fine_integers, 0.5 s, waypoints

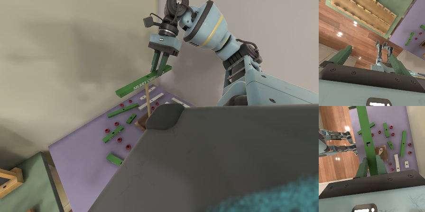R 345 -420 350, 11 46 -88, 97 -25 -1, 24. L 372 344 548, 0 0 -100, 0 -100 0, 110. Base. Head -63 45. Camera 153 -72 551, 32 -63 -71, -89 -46 0
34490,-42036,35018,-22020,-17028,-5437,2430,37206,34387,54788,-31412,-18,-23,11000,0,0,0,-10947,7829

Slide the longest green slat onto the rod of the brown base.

35328,-42657,34433,-22046,-17053,-5469,1231,37180,34401,54797,-31418,-19,-26,11000,1,5,0,-10945,7829
